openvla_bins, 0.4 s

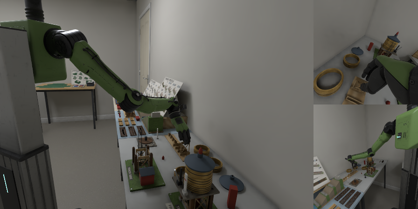R 158 202 944, 19 95 27, 24 22 -95, 15, tips 15 32 125, 24 62 125, 6 62 125, -10 40 66. Base. Camera 524, 3 -97 -26

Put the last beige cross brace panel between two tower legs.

128 130 128 129 128 129 40 128 128 128 128 128 128 128 128 128 128 128 128 128 128 128
